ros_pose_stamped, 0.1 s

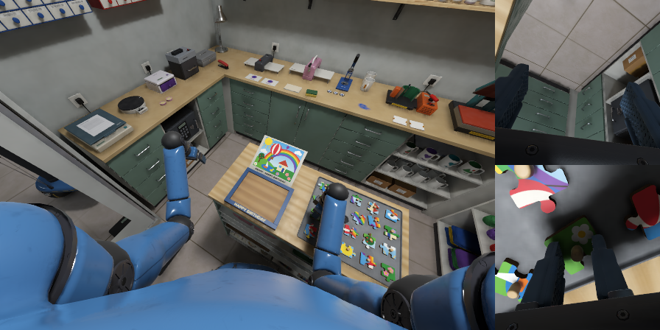R 425 -306 29, 0 0 -100, -75 67 0, 30. L 590 324 168, 35 -1 -94, 3 100 0, 94. Base. Camera 103 7 822, 59 6 -81, 9 -100 0
right_pose: {position: {x: 0.4247, y: -0.3057, z: 0.0289}, orientation: {x: -0.409, y: 0.913, z: -0.001, w: 0.002}}
right_gripper: {position: 0.0300}
left_pose: {position: {x: 0.5902, y: 0.3242, z: 0.1684}, orientation: {x: 0.014, y: 0.984, z: -0.001, w: 0.176}}
left_gripper: {position: 0.0940}
base: {forward: 0.0000, left: 0.0000, turn_left: 0.000}

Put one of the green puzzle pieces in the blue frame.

right_pose: {position: {x: 0.4240, y: -0.3057, z: 0.0284}, orientation: {x: -0.409, y: 0.913, z: 0.000, w: 0.001}}
right_gripper: {position: 0.0028}
left_pose: {position: {x: 0.5904, y: 0.3242, z: 0.1683}, orientation: {x: 0.014, y: 0.984, z: -0.001, w: 0.176}}
